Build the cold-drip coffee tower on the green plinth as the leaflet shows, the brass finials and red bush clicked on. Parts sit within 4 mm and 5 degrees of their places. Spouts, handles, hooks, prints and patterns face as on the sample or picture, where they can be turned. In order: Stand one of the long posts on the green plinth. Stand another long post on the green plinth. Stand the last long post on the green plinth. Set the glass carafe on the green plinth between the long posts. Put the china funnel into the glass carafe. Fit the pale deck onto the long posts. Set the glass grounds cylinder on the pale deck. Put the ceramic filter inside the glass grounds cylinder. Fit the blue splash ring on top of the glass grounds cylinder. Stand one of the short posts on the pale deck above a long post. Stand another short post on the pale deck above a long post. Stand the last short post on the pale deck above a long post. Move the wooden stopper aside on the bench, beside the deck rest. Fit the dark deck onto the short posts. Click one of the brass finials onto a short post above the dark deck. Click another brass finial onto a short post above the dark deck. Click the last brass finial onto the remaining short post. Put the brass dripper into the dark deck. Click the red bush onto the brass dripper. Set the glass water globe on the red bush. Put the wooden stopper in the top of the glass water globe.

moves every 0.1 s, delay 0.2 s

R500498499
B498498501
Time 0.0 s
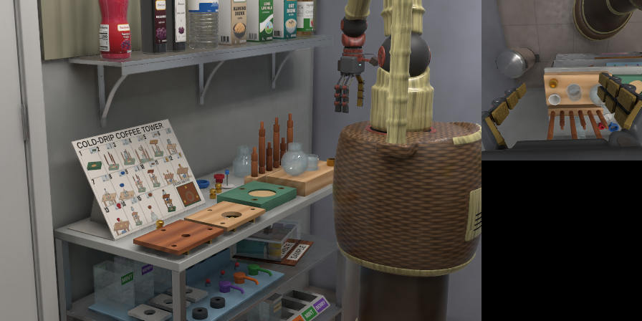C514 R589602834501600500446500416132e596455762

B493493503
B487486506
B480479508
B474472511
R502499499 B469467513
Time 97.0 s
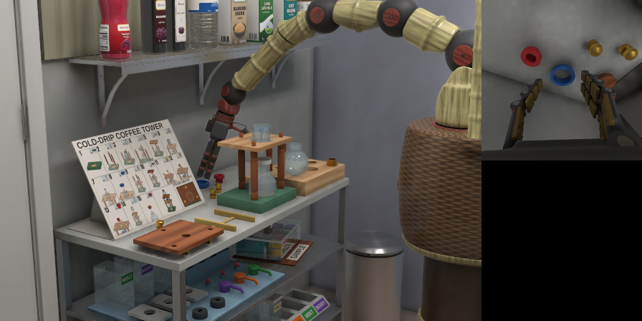C514 R467652828466594503494501400077e561521779

R500498498
hold
hold
hold
R501502500
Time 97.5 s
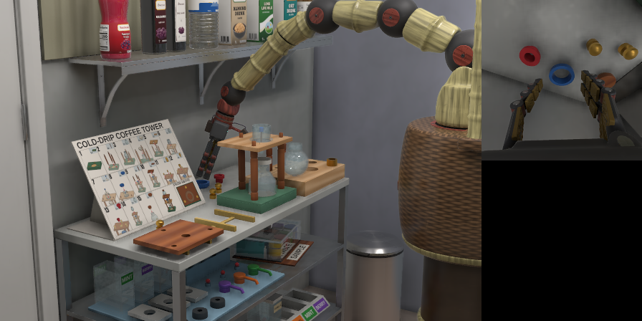C514 R466652827466594503494501400077e561521779

R499506500
R497512500
R495515500
R496514500
R497510499500500500477
R499503499
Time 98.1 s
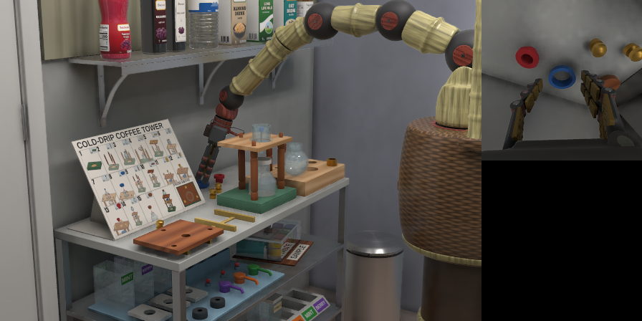C514 R465657827466594503494501400077e560527779

R500500499
R501498500
hold
hold
hold
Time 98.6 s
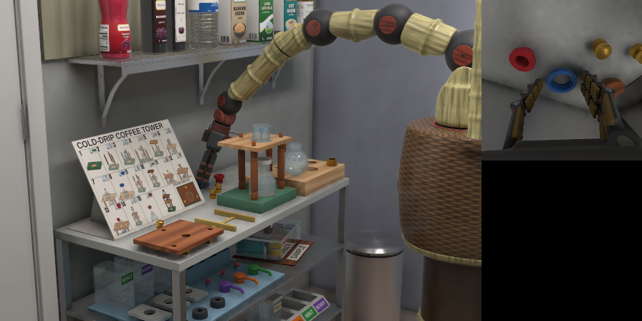C514 R464660827466594503494501400077e559530779

hold
hold
hold
hold
hold
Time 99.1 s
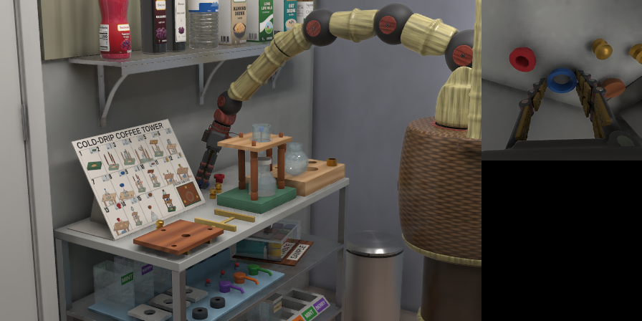C514 R464660827466594503494501400058e559530779

hold
hold
hold
R502497500
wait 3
R501492499
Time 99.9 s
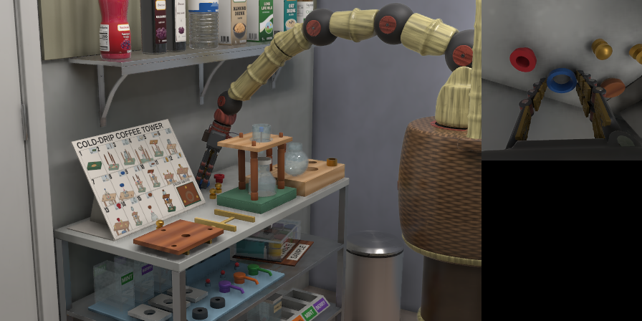C514 R464660827466594503494501400058e559530780

R502484499
R509471500500500502500
R518462500500499503500
R527457499500499504500
R533456496499499505500
R534456489499499505500
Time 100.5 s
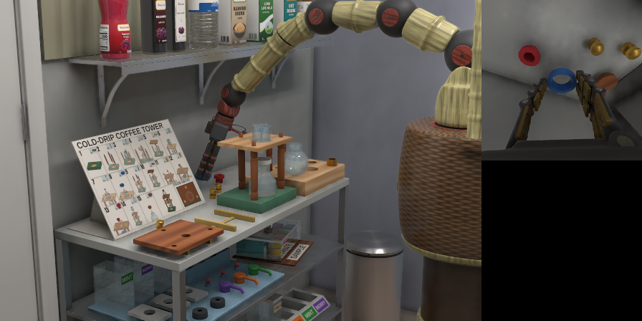C514 R467651828464593503494501400058e562519779

R531455484500500504500
R525454477500502502500
R521454473
R518453472499502499500
R517453473499501498500
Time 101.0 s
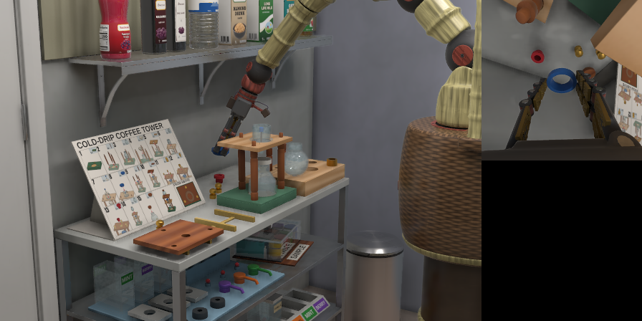C514 R482629822456590504493501400058e575492774

R518452473499500497500
R520454472499500496500
R524458469499500495500
R528464467499499495500
R533474463499499496500
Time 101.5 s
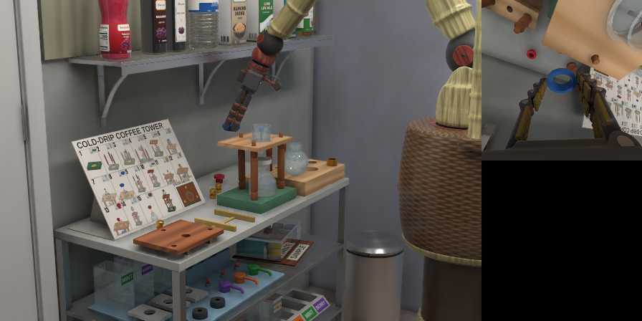C514 R491605808459591504491501400058e586470762

R536483461499499497500
R535494461499499497500
R531501465499499497500
R522506475499499497500
R514506485
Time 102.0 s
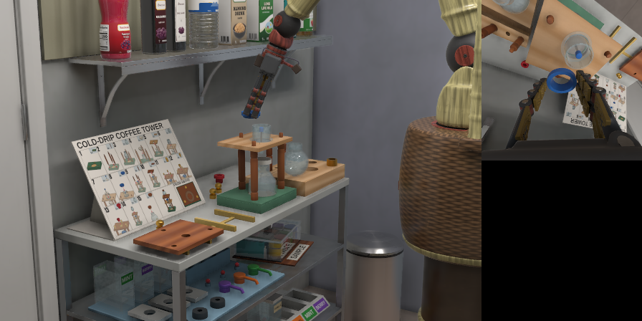C514 R507594790463593503493501400058e599456750

R507503493
hold
hold
hold
hold
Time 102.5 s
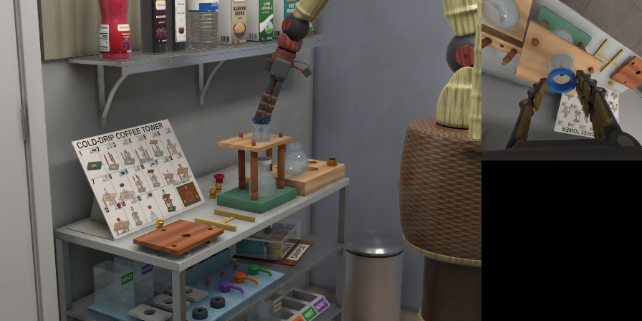C514 R513596782466594502493500400058e601454746

hold
R501499501
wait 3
R501500500
R501502500
R501504500
